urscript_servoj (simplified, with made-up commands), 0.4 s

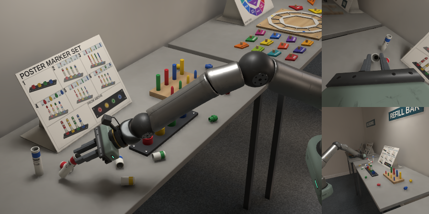R joints -19 57 -15 71 -17 -12 9, 872 153 879, 89 14 -43, 29 -91 30, 24. Torso joints 430. Base. Camera 529 1259 1712, 7 -86 -51, -100 -7 -1
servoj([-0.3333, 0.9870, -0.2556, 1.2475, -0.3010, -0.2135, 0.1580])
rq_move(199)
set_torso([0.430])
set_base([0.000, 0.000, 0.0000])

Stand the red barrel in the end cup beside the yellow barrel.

servoj([-0.3086, 0.9420, -0.2269, 1.2277, -0.2957, -0.1511, 0.1795])
rq_move(255)
set_base([0.000, 0.000, 0.0003])
